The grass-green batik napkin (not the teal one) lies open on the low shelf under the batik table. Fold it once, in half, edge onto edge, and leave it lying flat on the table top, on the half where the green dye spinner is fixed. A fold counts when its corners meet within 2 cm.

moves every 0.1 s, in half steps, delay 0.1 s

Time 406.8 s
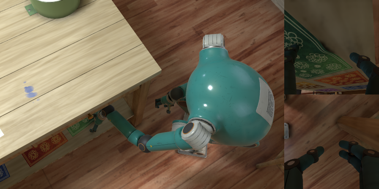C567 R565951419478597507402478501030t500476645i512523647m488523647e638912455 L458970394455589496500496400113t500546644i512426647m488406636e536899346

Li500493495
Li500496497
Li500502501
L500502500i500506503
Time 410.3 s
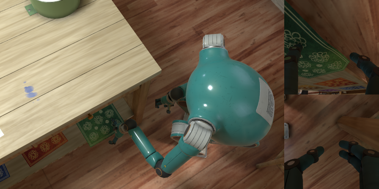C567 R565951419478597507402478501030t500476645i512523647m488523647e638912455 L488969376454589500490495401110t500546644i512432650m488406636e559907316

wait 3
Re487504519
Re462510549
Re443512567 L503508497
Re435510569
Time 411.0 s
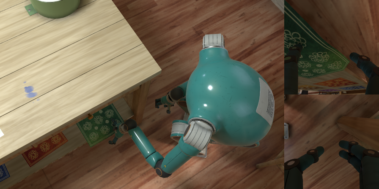C567 R565951419478597507402478501030t500476645i512523647m488523647e635913459 L488969376454589500490495401110t500546644i512432650m488406636e559907316

Re431504564
Re430498560
R498500499e439496547 L503506495
R496504493499502502500e466498520 L503500495
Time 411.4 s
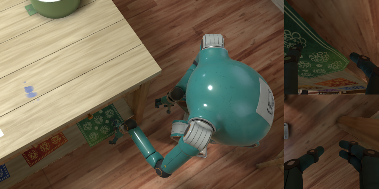C567 R565951419478597507403478501030t500476645i512523647m488523647e620914473 L488969376454589500490495401110t500546644i512432650m488406636e559907316

R492510486497506505500 L504492493498500499500
R484514473495512510500 L502480491499498498500
R475518466494516514500 L497474488506494498500
R469522459492518517500 L490478482513488496500
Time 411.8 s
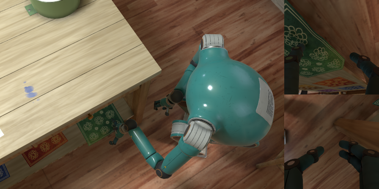C567 R562953414473596506404472507030t500476645i512523647m488523647e616914474 L489966374455589500491496400108t500546644i512437652m488406636e559907315

R465524458492518517500 L487488477521480494500
R463524459493518519500e493504469 L484498473529474492500
R461522461491518519500e482502474 L481504470533470490500
R460522462491518519500e466502483 L480508466535470490500
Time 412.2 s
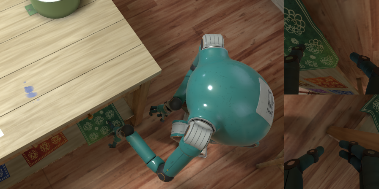C567 R555958405461592506410461522030t500476645i512523647m488523647e616915466 L486964369459591509508513401108t500546644i512437652m488406636e561906311

R459522460492518517500e449500488 L478508467535470492500
R461522459492518517500e440498487 L480510468533470492500
R460522464492518517500e441494484 L478510469533470490500
R459522466491518517500e451494477 L479512471535468490500
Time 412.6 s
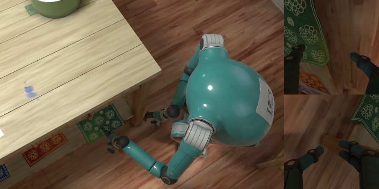C567 R546963397450587507420452536030t500476645i512523647m488523647e606915462 L482966363461589523531536412108t500546644i512437652m488406636e565906307

R457524469491518519500e462494471 L478516473535468492500
R455526474493518519500e464494471 L476522476533470492500
R452526479492518517500e469494467 L473524479533470490500
R449528484491520517500e479494464 L472528483535470490500
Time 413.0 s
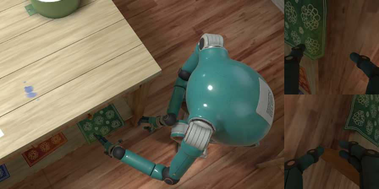C567 R536968391440580509433444549030t500476645i512523647m488523647e597914456 L477970357460584536552554434108t500546644i512437652m488406636e568906307

R449528488491520519500 L471532486535470492500
R447528489493518519500 L471534486533468492500
R447528489492518517500 L471532486533468490500
R449528488491518517500 L471532486533470490500
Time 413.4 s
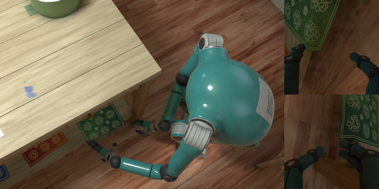C567 R525974388432572514449439561030t500476645i512523647m488523647e593912447 L470976354455576547568563463108t500546644i512437652m488406636e566907311

R451528489491518517500 L473532485533472492500
R455526490492516517500 L476528488529474493500
R464522492496514514500 L481524491523478493500
R476514495497510509500 L486516494515484495500
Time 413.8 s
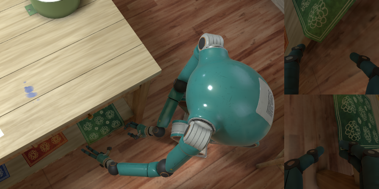C567 R514980385425564520465438570030t500476645i512523647m488523647e588908435 L465982351449567554576564493108t500546644i512437652m488406636e561908317

R485508498 L493510496510492497500
R494504500 L498504499504496499500
hold
L500500500
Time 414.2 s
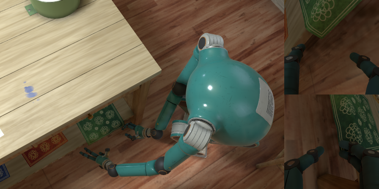C567 R511981385424562521469438572030t500476645i512523647m488523647e585905428 L463984351447564555578563502108t500546644i512437652m488406636e558908320

R500500500500502500500
hold
hold
Rt500513500i500515500m500515500
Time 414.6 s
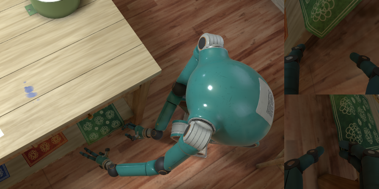C567 R511981385424562522470438572030t500476645i512523647m488523647e585905428 L463984351447564555578563502108t500546644i512437652m488406636e559908320

Rt500513501i500520502m500520502
Rt500513500i500520502m500520502
Ri500521500m500521500
Ri500521498m500521498
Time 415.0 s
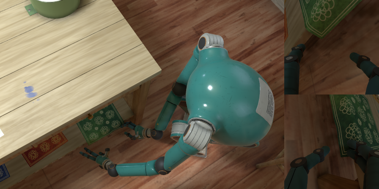C567 R511981385424562522470438572036t500489646i512542649m488542649e585905428 L463984351447565555578563502108t500546644i512437652m488406636e559908320

Ri500519498m500521497
Ri500514498m500518496
Ri500510499m500514497
Ri500508499m500518495
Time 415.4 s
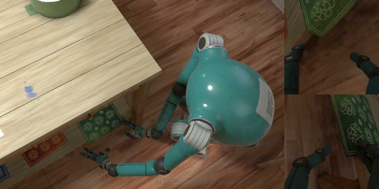C567 R512981384424562521470438572054t500491645i512563647m488560646e585905428 L463984351447565555578563502108t500546644i512437652m488406636e559908320

Ri500507499m500514496
R500500500i500507499m500508498
Ri500506499m500504500
Ri500506499m500503500
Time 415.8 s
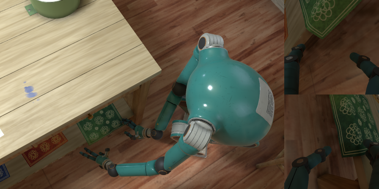C567 R511981385424562522470438572067t500491645i512572646m488578642e585905428 L463984351447565555578563502108t500546644i512437652m488406636e559908320

Ri500506499m500504500
Ri500506498m500505498 Lt500485499i500489495m500505503
Ri500505498m500506498 Lt500478500
Rm500506497 Lt500482502i500488495
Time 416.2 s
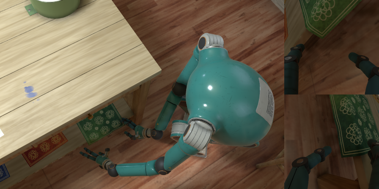C567 R512981385424562522470438572073t500491645i512579644m488583642e585905428 L463984351447565555578563502102t500539644i512433650m488408637e559908320

Rm500505498 Lt500484501i500487494
Rm500504499 Lt500484500i500490495
Ri500501500m500502499 Lt500482498
Lt500486498
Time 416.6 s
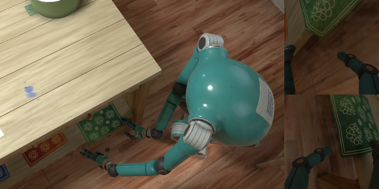C567 R512981385424562522470438572078t500491645i512582643m488590639e585905428 L463984351447565555578563502085t500517645i512419644m488410638e559908320

Lt500492499
Rt500501500
hold
Rt500501499
Lt500500501
Lt500501501
R499502502502496499500 L499502502499502502500
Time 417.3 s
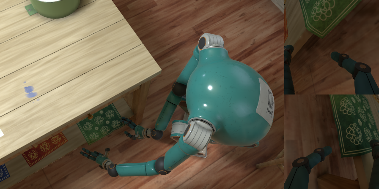C567 R512981385424562522470438572077t500492644i512583643m488589639e585905428 L463984351447565555578563502076t500507644i512418643m488410638e559908320

R498506507508492498500 L498504507494506508500
R497512511515486495500 L496506514489508514500
R496518514523480493500 L496508522485512519500
R495520518525478493500 L493512527482514524500
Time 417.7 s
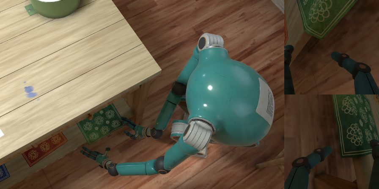C567 R511982386424562521465434567076t500492644i512583643m488589639e585905429 L463985352445564554574567496076t500508645i512418643m488410638e558908322

R495520518527478492500 L493512527482514524500
R491518519523480493500 L491510526483512522500
R484512523517484495500 L488508531486508517500
R477508530513488496500 L485504534491504511500
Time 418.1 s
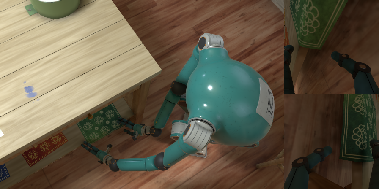C567 R510986390424562520452426547076t500492644i512583643m488589639e583905430 L461987358440561552561577480076t500508645i512418643m488410638e558909327

R473502529508492498500 L482500537495502506500
R472498527 L482498532
R478494523 L484494530
R487488514497506503500 L492488515503502495500
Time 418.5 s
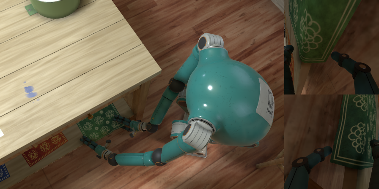C567 R504987396424562519448424539076t500492644i512583643m488589639e580905434 L457987365438560550556579475076t500508645i512418643m488410638e554909332

R498480501491512505500 L498480501509504489500
R506474492485514506500 L503476489513504486500
R510472493483516507500 L506474486514504483500
R510474493481516508500 L504472486514504483500
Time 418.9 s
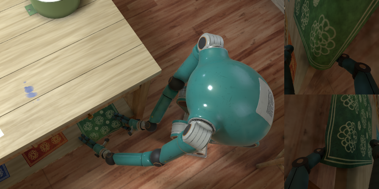C567 R503983397423561521453425547076t500492644i512583643m488589639e581906438 L456984366443561554561576478076t500508645i512418643m488410638e553908330

R510472491481518508500 L504470486514506483500
R510474493482520510500 L503470489514506483500
R508472493482518510500 L503472489514506485500
R508476493483516507500 L502474491513506486500
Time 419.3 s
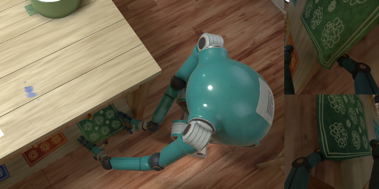C567 R505977395423559523465430562076t500492644i512583643m488589639e584908439 L458978364453562563569570483076t500508645i512418643m488410638e551906324

R507482496487514506500 L502480493509506489500
R503488497491508505500 L501488496507504494500
hold
R500500500 L500498500
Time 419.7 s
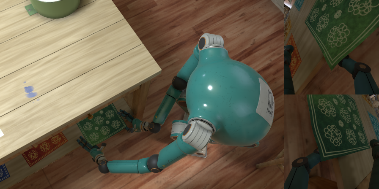C567 R507973394423559524474436572076t500492644i512583643m488589639e586909439 L458973362460560569574566486076t500508645i512418643m488410638e548904322

hold
hold
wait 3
Rt500506497i500495502m500494503
Ri500493502m500486507
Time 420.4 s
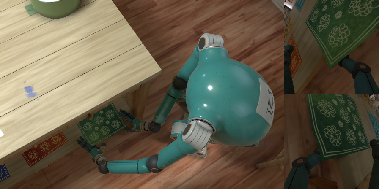C567 R507973394422558524474436572076t500492644i512583643m488589639e586909439 L458973362460560569574566486076t500508645i512418643m488410638e548904322

Ri500482507m500487506
Ri500479507m500489504
Ri500479506m500492502
Ri500479504m500492501
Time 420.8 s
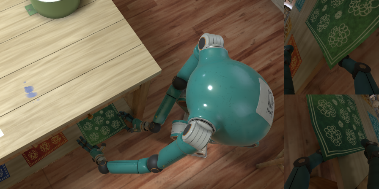C567 R507973394422558524474436572054t500498641i512564650m488575645e586909439 L458973362460560569574566486076t500508645i512418643m488410638e548904322

Ri500478502m500492501
Ri500478501
Ri500479500
Ri500479498
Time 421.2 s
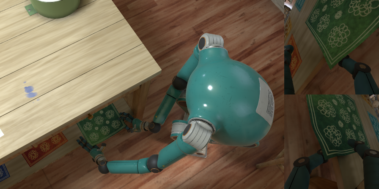C567 R507973394422558524474436572037t500498641i512538653m488566646e586909439 L458973362460560569574566486076t500508645i512418643m488410638e548904322

Ri500479496
Ri500480495
Ri500481494 Lt500494497i500506503m500506504
Ri500486494 Li500507502m500514507
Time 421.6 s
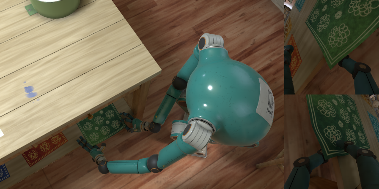C567 R507973394422558524474436572025t500498641i512514648m488566646e586909439 L458973362460560569574566486076t500507645i512418643m488411639e548904322

Ri500490494 Li500518507m500512506
Ri500492495 Li500521507m500509504
Rt500501500 Li500521506m500507502
Li500521504m500506501
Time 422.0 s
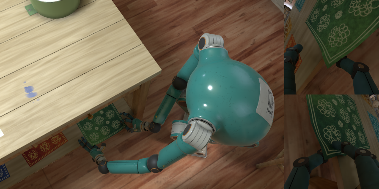C567 R507973394422558524474436572023t500497642i512508645m488566646e586909439 L458973362460560569574566486055t500502642i512436650m488423645e548904322

Li500522503m500505501
Rt500501500 Li500522501m500506500
Li500521500m500506501
Li500521498m500504500
